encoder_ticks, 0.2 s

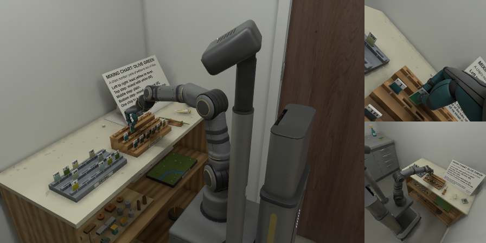R joints 37 5 22 100 16 34 -26, 538 -87 907, 12 0 -99, 99 0 12, 0, tips 12 34 103, 18 42 105, 2 43 104. Torso joints 348. Base. Camera -280 794 1535, 47 -75 -46, -86 -51 -3
2468,2106,2300,3186,2231,2431,1757,0,12,34,103,18,42,105,2,43,104,348,0,0,2048

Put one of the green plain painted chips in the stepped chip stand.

2467,2107,2300,3185,2230,2430,1758,0,17,64,85,15,18,92,4,33,99,348,0,0,2048
